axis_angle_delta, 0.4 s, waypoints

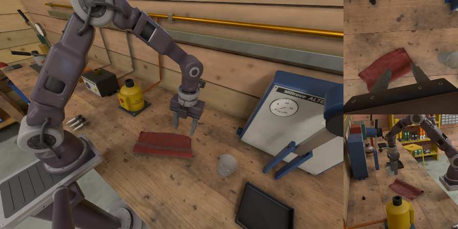R 467 -217 124, 0 1 -100, 26 -97 -1, 60. Camera 172 -406 531, 55 48 -69, 66 -75 0

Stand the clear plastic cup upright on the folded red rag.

position: 0.8 -10.6 -0.9; rotation: -0.03 -0.05 -1.00 7.9; gripper: 7.8
